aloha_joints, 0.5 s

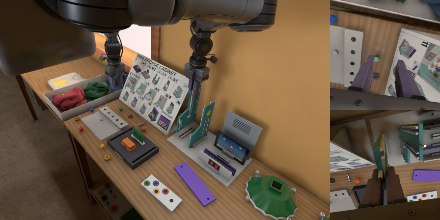R joints 83 17 -107 77 -70 -2 -28, 520 -93 259, 0 0 -100, 0 -100 0, 12. L joints 50 55 -84 92 -62 -22 30, 403 333 142, 0 -1 -100, 100 0 0, 38. Torso joints 709. Base. Camera -122 -534 728, 58 55 -60, 71 -70 6
[0.881, 0.962, -1.468, 1.611, -1.086, -0.385, 0.531, 0.40, 1.455, 0.289, -1.872, 1.350, -1.220, -0.038, -0.496, 0.13, 0.709, 0.000, 0.000, 0.000]

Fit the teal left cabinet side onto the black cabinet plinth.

[0.883, 0.964, -1.467, 1.616, -1.090, -0.385, 0.534, 0.40, 1.594, 0.339, -1.918, 1.829, -1.237, -0.066, -0.092, 0.00, 0.708, 0.000, 0.000, 0.000]
